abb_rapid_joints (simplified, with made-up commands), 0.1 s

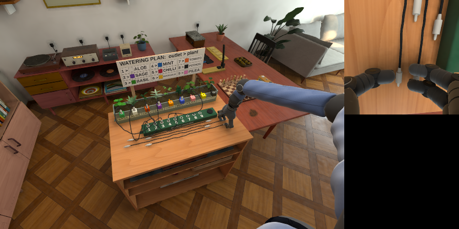R joints 65 52 -89 75 -61 -14 100, 828 -506 31, 14 -1 -99, 98 18 13, 22, tips 0 -23 158, 15 21 160, -15 21 160. Torso joints 905. Base. Camera 137 -21 921, 68 -9 -73, -14 -99 0
MoveAbsJ [65.0,51.8,-88.5,75.4,-61.0,-13.9,99.8], v10, fine, tool0;
g_MoveTo 21.8;
Set_thumb [0.0,-22.9,158.5];
Set_index [15.2,21.3,159.8];
Set_middle [-15.2,21.4,159.7];
Set_torso [905.3];
Set_base [0.0,0.0,0.0];

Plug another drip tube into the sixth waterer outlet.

MoveAbsJ [64.4,51.4,-88.5,74.6,-60.3,-13.9,99.4], v50, fine, tool0;
g_MoveTo 22.2;
Set_thumb [0.0,-23.7,158.0];
